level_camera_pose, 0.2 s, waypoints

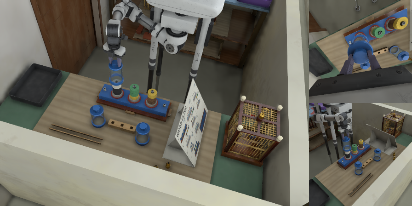R -147 1097 1089, 0 100 -1, 90 0 -44, 41. Base. Camera 1446, 5 80 60, 100 -7 0
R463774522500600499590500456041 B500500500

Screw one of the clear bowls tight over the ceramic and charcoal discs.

R463790523500600499590500456036 B500501500
